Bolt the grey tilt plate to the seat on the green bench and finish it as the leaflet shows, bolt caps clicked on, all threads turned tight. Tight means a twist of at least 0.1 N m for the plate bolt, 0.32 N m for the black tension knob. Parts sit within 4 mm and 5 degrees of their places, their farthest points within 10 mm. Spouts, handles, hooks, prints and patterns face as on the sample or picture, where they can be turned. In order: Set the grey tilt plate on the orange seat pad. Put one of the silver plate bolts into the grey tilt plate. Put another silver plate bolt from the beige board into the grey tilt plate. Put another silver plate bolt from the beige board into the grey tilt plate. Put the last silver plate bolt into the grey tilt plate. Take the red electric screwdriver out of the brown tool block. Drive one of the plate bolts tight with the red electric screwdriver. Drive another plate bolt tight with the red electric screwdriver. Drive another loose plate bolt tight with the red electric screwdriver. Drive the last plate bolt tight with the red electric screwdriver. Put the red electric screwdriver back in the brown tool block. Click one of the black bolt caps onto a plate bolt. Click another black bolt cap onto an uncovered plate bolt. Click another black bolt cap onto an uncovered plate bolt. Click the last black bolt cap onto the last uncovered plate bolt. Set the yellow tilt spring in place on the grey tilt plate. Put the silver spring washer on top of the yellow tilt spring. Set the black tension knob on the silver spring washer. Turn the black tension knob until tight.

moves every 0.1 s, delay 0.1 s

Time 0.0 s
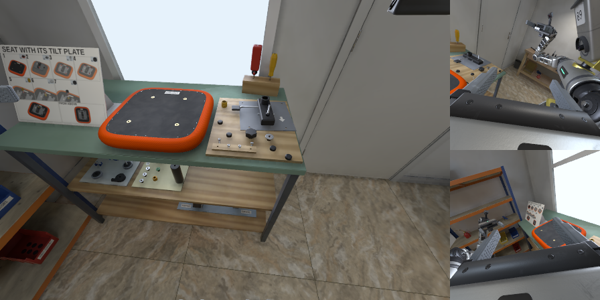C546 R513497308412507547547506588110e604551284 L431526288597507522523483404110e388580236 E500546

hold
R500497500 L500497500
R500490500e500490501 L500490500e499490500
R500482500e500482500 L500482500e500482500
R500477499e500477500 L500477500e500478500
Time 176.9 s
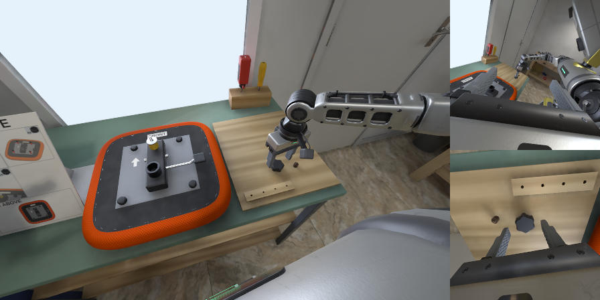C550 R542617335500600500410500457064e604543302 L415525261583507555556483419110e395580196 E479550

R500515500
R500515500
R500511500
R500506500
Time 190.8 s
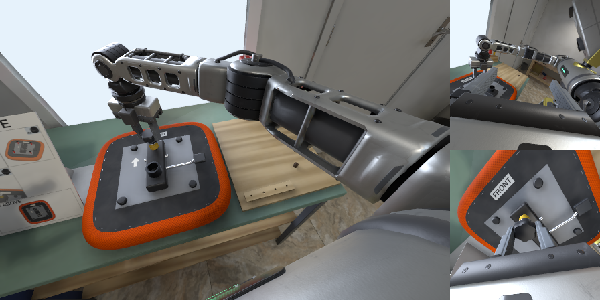C550 R442595340500600500596500472042e509539315 L415525261583507555556483419110e394580196 E479550

R500500500500556500500
R500500500500555501500e500501501
R500500500500555501500
R500500500500556500500
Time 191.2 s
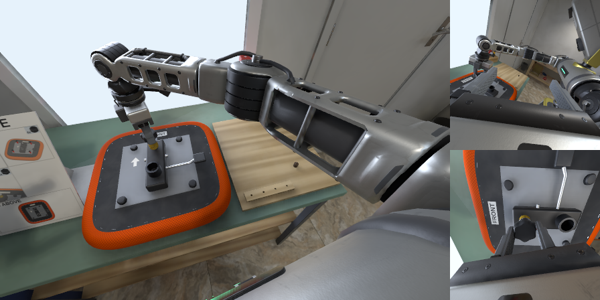C550 R442595340500600500543500410042e509539315 L415525261583507555556483419110e394580196 E479550

R500500500499556500500
R500500500500555500500e500500500
R500500500500556500500
R500500500500556501500
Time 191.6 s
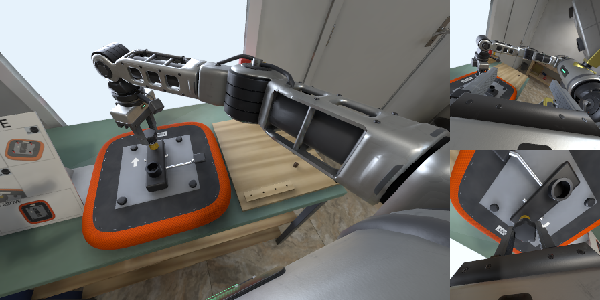C550 R442595340500600500462500407042e509540315 L415525261583507555556483419110e394580196 E479550

R500500500500556500500
R500500500499555500500
R500500500499555501500e500500501
R500501500500556500500
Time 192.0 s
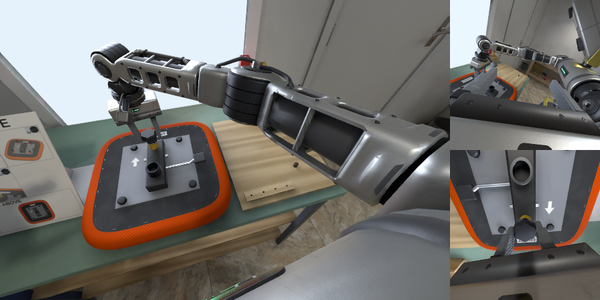C550 R442595340500600500406500466042e509542314 L415525261583507555556483419110e394580196 E479550

R500501500500556500500
R500501500500556501500
R500501500500555500500
R500501500500555500500
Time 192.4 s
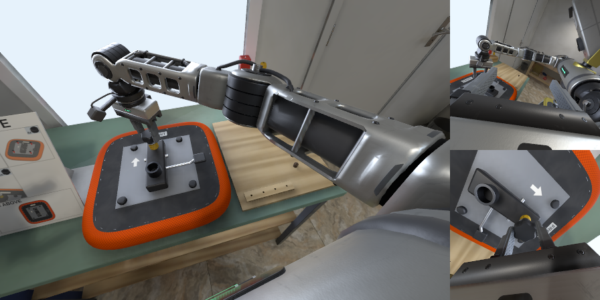C550 R442595340500600500412500548042e509543314 L415525261583507555556483419110e395580196 E479550

R500501500500556501500e501502501
R500501500500556501500
R500501500500552500500
R500500500500532500500
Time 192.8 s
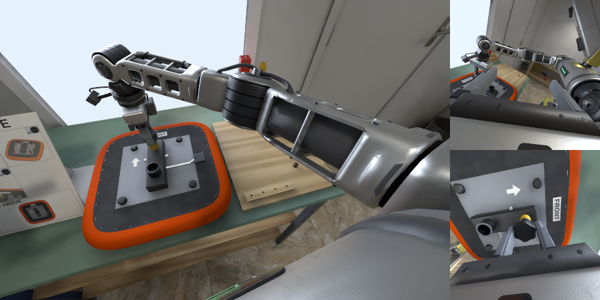C550 R442595340500600500486500599042e508544314 L415525261583507555556483419110e395580196 E479550

R500500500500511500500
R500500500500502500500
hold
hold
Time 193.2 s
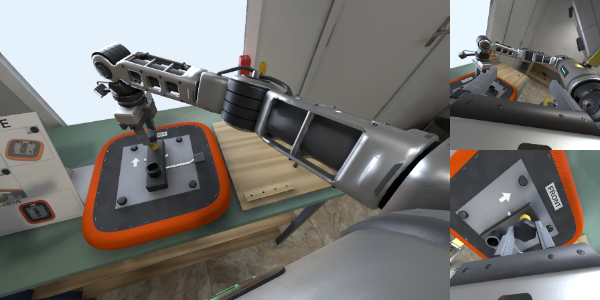C550 R442595340500600500505500600042e508545313 L415525261583507555556482419110e395580196 E479550

R500500500500500500513
hold
R500500500500496500500
R500500500500478500500
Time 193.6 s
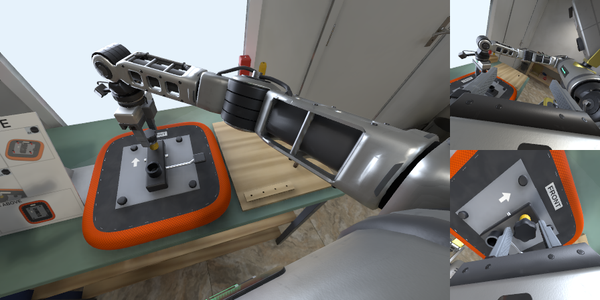C550 R442595340500600500505500600055e508545313 L415525261583507555556483419110e395580196 E479550

R500500500500459500500
R500500500500450500500
R500500500500449500500e501495502
R500500500500449500500
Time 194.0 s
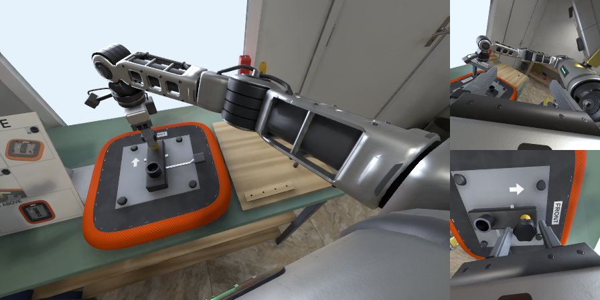C550 R442595340500600500447500585055e509544314 L415525261583507555556483419110e395580196 E479550

R500500501500448500500
R500500501500448500500
R500500500500449500500
R500500499500449500500
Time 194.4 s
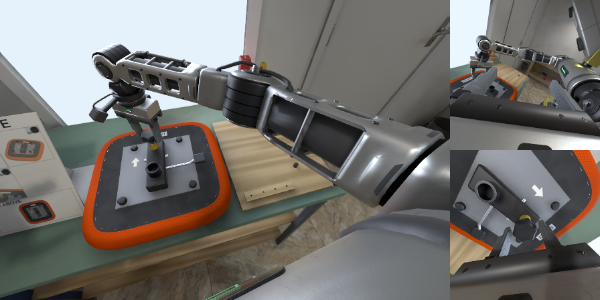C550 R442595341500600500403500523055e509543314 L415526261583507555556483419110e395580196 E479550

R500500500500448500500e500494502
R500500500500448500500
R500500501500449500500
R500500500500448500500
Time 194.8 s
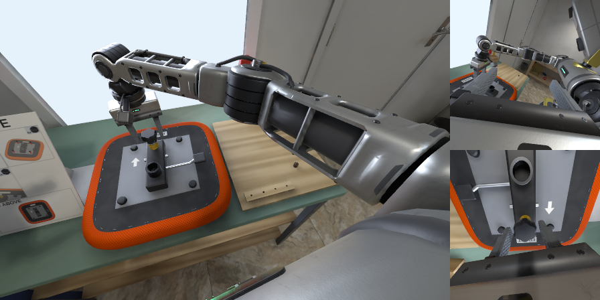C550 R442595340500600500414500448055e509541315 L415525261583507555556482419110e395580196 E479550

R500500500501448500500
R500500500501449500500
R500500500500449500500
R500500500500448500500e501496501
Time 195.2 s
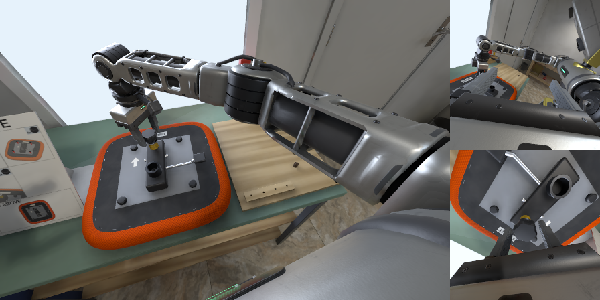C550 R442595341500600500475500403055e509541315 L415525261583507555556483419110e394580196 E479550

R500500500500448500500
R500499500500448500500
R499500499500448500500
R500500500501449500500
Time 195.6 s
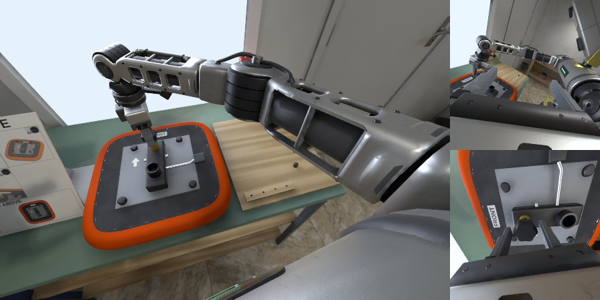C550 R442595340500600500551500414055e509540315 L415525261583507555556483419110e395580196 E479550

R500500500501449500500e502497501
R500500500500448500500
R500500500500448500500
R500500500500449500500
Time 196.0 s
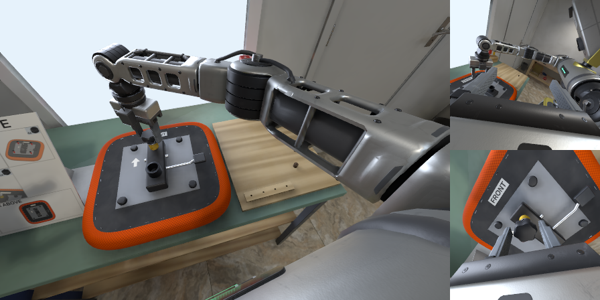C550 R442595341500600500597500475055e509539315 L415526261583507555556483419110e395580196 E479550

R500500500500449500500
R500500500500448500500e500495501
R500500500501452500500
R500500500501470500500
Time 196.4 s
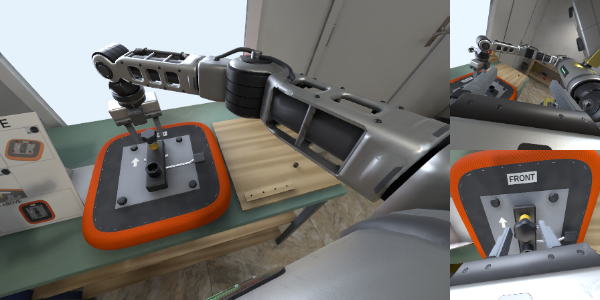C550 R442595341500600500587500549055e509538315 L415525261583507555556483419110e395580196 E479550

R500500500500489500500
hold
R500500500500501500485
hold
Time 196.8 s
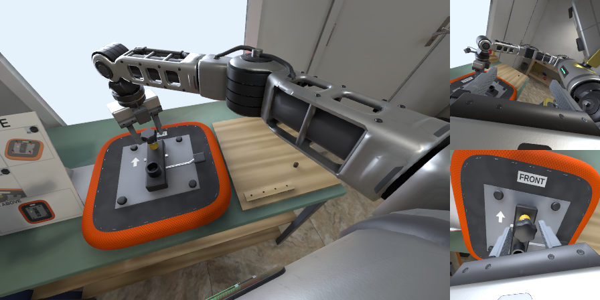C550 R442595340500600500577500564043e509537316 L415525261583507555556483419110e394580196 E479550

R500500500500500500500
hold
R500500500500504500496
R500500500500523500500
R500500500500544500500
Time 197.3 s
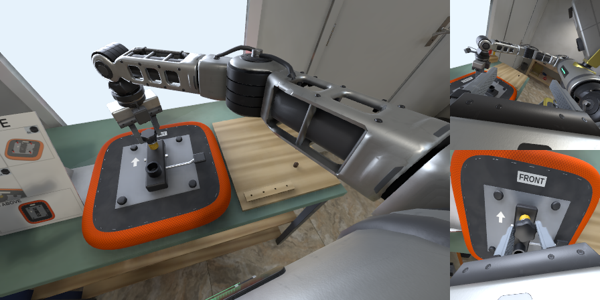C550 R442595341500600500578500562043e509537316 L415525261583507555556483419110e394580196 E479550

R500500500500554500500
R500500500499555500500
R500500500499555500500e500500499
R500500500500556500500
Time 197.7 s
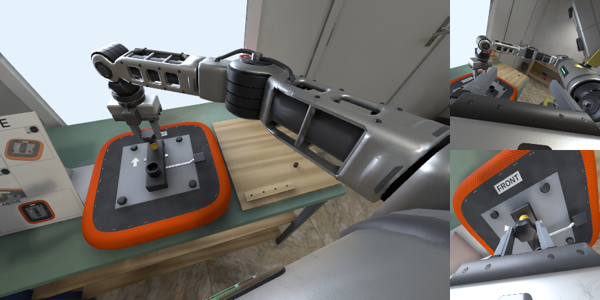C550 R442595340500600500600500494043e509539315 L415525261583507555556483419110e394580196 E479550

R500500500500556500500
R500500500500556501500
R500500500500556500500e501501500
R499500500500555500500
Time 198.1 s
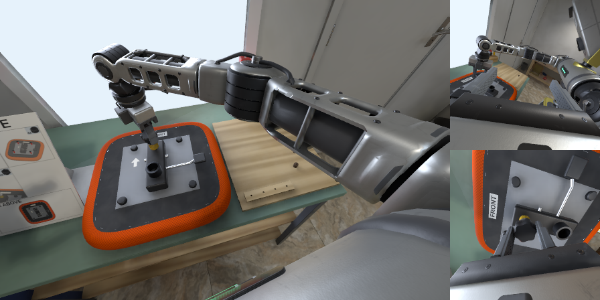C550 R442595340500600500562500421043e509540315 L415526261583507555556483419110e395580196 E479550

R499500500500555500500
R499500500500556501500
R500500500500556501500e501500502
R500500500500556500500
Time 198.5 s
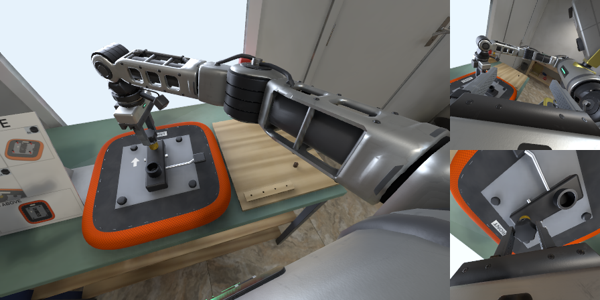C550 R442595340500600500483500401043e509541315 L415525261583507555556483419110e394580196 E479550

R499500500500555500500
R499500500500555500500
R500500500500556501500
R500500501500556501500e501502501
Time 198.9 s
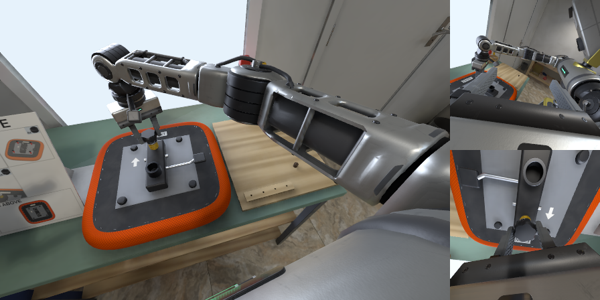C550 R442595340500600500416500446043e509541314 L415525261583507555556483419110e394580196 E479550

R500500501499556500500
R500500501499556501500
R500500501500555501500
R500500501500555500500e500500500
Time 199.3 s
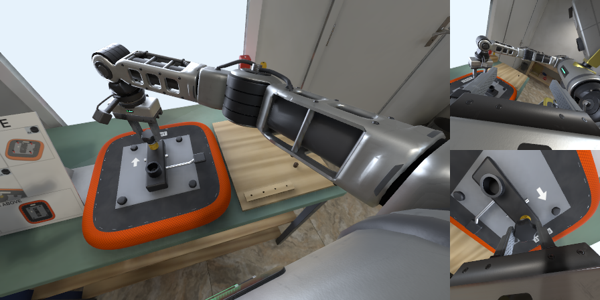C550 R442595340500600500404500527043e509543314 L415525261583507555556483419110e395580196 E479550

R500500501500556500500
R500500501500556500500
R500500500500556500500
R500500500500552500500
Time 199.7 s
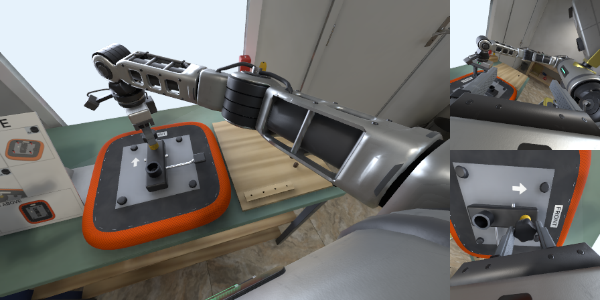C550 R442595340500600500456500590043e509544314 L415525261583507555556483419110e395580196 E479550

R500500500500532500500
R500500500500511500500
R500500500500502500500
hold
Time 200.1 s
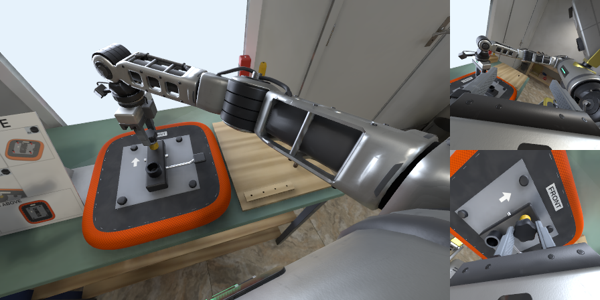C550 R442595340500600500504500600043e508545313 L415525261583507555556483419110e395580196 E479550

R500500500500500500512
hold
hold
hold
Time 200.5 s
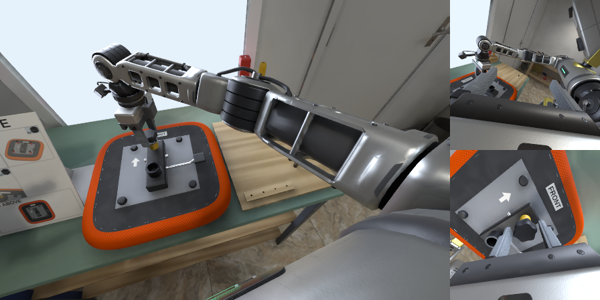C550 R442595340500600500504500600055e508545313 L415525261583507555556483419110e394580196 E479550

R500500500500496500500
R500500500500477500500
R500500500500456500500e502495502
R500500500500446500500
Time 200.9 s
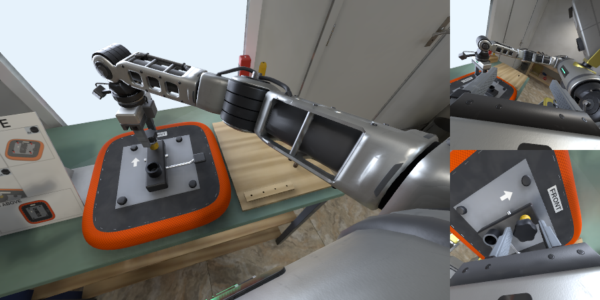C550 R442595340500600500480500598055e508544314 L415525261583507555556483419110e394580196 E479550

R500500500500445500500
R500500500500445500500
R500500501500445500500
R500500501500444500500e501495501
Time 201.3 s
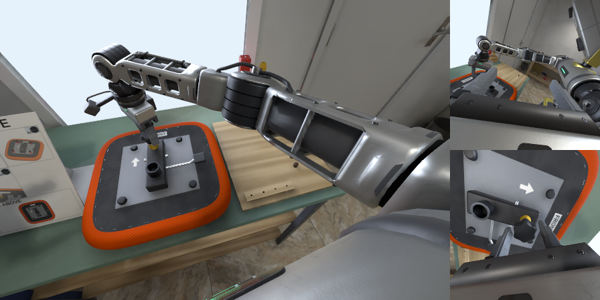C550 R442595340500600500420500560055e509543314 L415525261583507555556482419110e394580196 E479550

R500500500500444500500
R501500500501445500500
R500500500500445500500
R500500500500445500500
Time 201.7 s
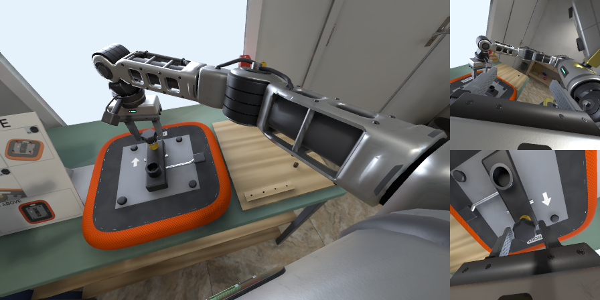C550 R442595341500600500402500481055e509542314 L415525261583507555556483419110e394580196 E479550

R500500499500444500500e501495502
R500500500500444500500
R500500500500445500500
R500500500500445500500
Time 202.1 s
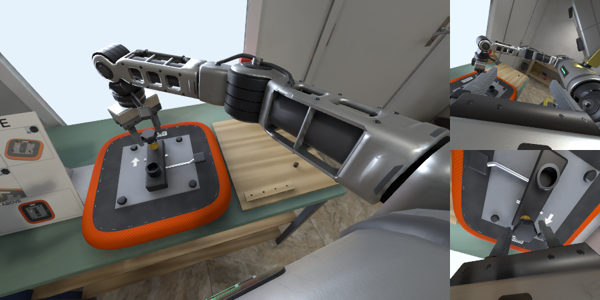C550 R442595341500600500449500414055e509540315 L415525261583507555556483419110e394580196 E479550

R500500500501445500500
R500500500501445500500
R500500500500444500500e499494501
R500500500500444500500
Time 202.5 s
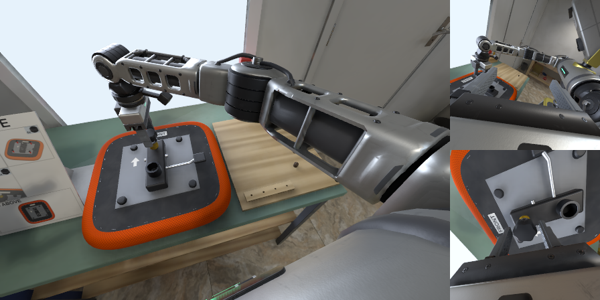C550 R442595340500600500528500404055e509540315 L415525261583507555556483419110e394580196 E479550

R500499500500445500500
R500500500500445500500
R499500500500444500500
R500500500501444500500
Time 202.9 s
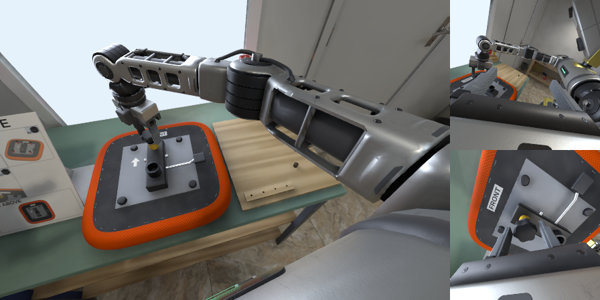C550 R442595340500600500590500457055e509539315 L415525261583507555556483419110e394580196 E479550

R500500500501449500500
R500500500500468500500
hold
R500500500
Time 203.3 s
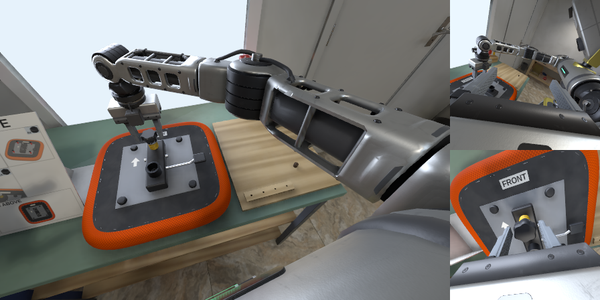C550 R442595340500600500597500526055e509539315 L415525261583507555556483419110e394580196 E479550

R500500500500500500485
hold
hold
hold
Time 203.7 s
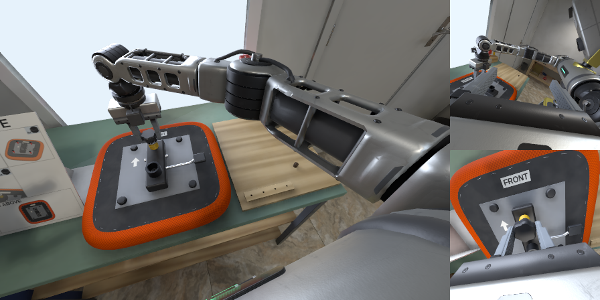C550 R442595340500600500596500526042e509539315 L415525261583507555556483419110e394580196 E479550

R500500500500504500500
R500500500500523500500e500496501
R500500500500544500500
R500500500500554500500
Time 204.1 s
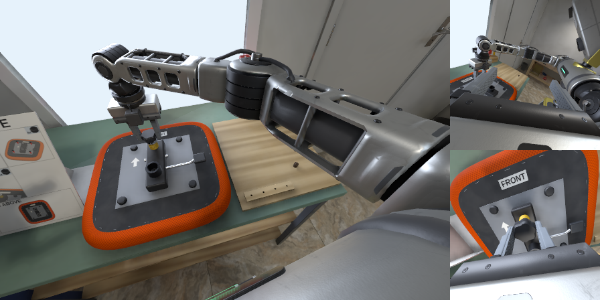C550 R442595340500600500599500512042e509538315 L415525261583507555556483419110e394580196 E479550

R500500500500556500500
R500501500500556500500
R500501500500555501500
R500501500500555501500e501501501
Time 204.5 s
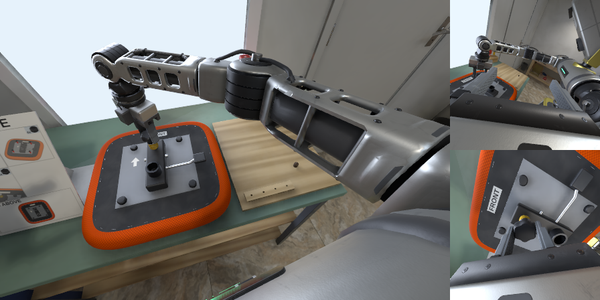C550 R442595340500600500569500428042e509540315 L415525261583507555556483419110e394580196 E479550

R500501500500556500500
R500501500500556500500
R500501500500556500500
R500501500499556500500
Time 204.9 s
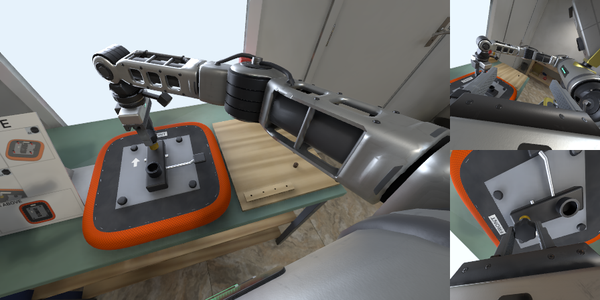C550 R442595340500600500503500400042e509540315 L415526261583507555556483419110e395580196 E479550

R500501500499555500500e499499500
R500501500500555500500
R500500500500556500500
R500501500500556500500
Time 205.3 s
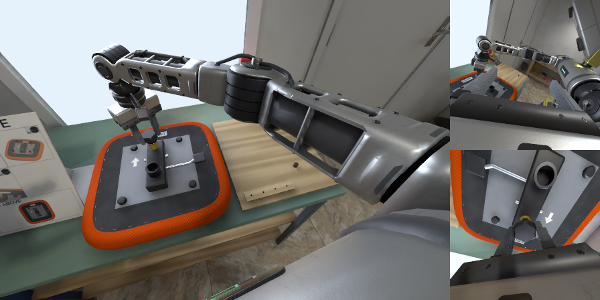C550 R442595340500600500428500431042e509540315 L415525261583507555556483419110e394580196 E479550

R500501500500556500500
R500501500500556500500
R500501500500555500500
R500501500500555501500e501502501
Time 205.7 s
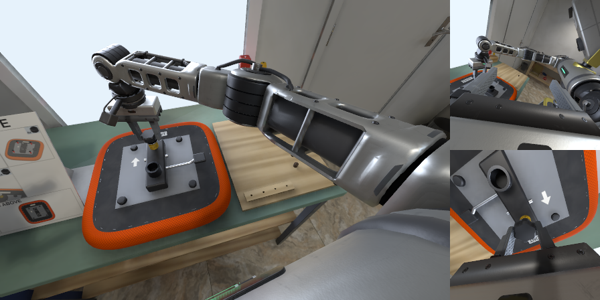C550 R442595340500600500402500518042e509543314 L415525261583507555556483419110e394580196 E479550

R500501500500556501500
R500501500500556500500
R500501500500556500500
R500501500500555501500e500502501
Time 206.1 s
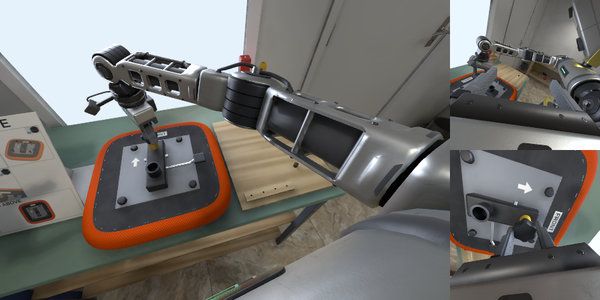C550 R442595340500600500439500579042e509544314 L415525261583507555556483419110e394580196 E479550

R500501500500551501500
R500500500500533500500
hold
hold
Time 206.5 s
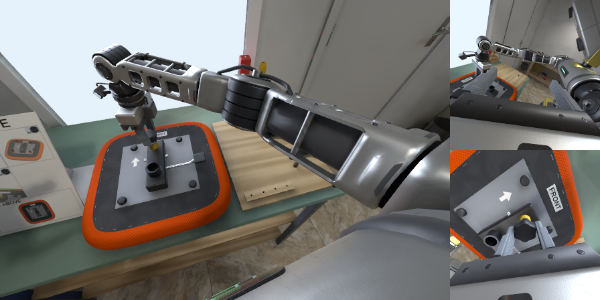C550 R442595340500600500503500600042e508544314 L415525261583507555556482419110e394580196 E479550

hold
R500500500500500500513
hold
hold
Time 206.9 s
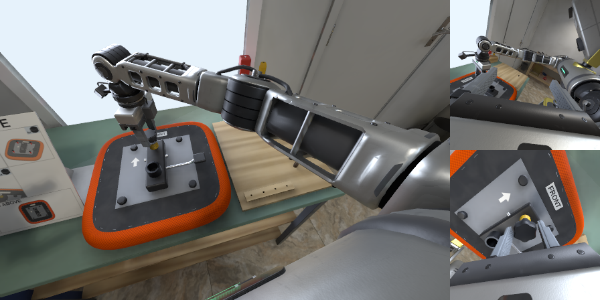C550 R442595340500600500505500600055e508544313 L415525261583507555556483419110e394580196 E479550

hold
R500500500500488500500
R500500500500467500500
R500500500500452500500
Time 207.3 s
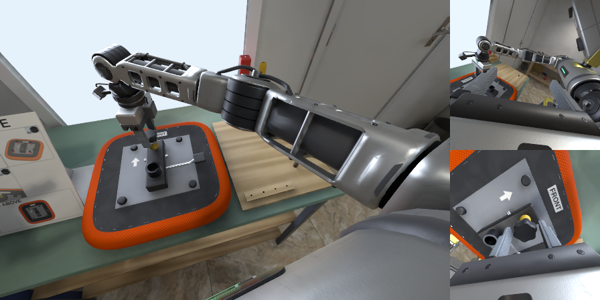C550 R442595340500600500491500600055e508544314 L415525261583507555556483419110e394580196 E479550

R500500500500448500500
R500500501500448500500
R500500501500448500500e501494502
R500500500500447500500
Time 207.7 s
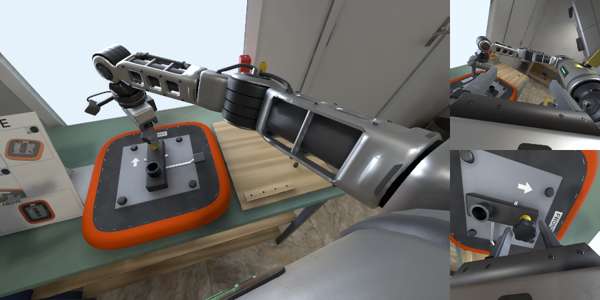C550 R442595340500600500424500565055e509544314 L415525261583507555556483419110e394580196 E479550

R500500500500447500500
R500500500500448500500
R500500500500448500500
R500500500500447500500
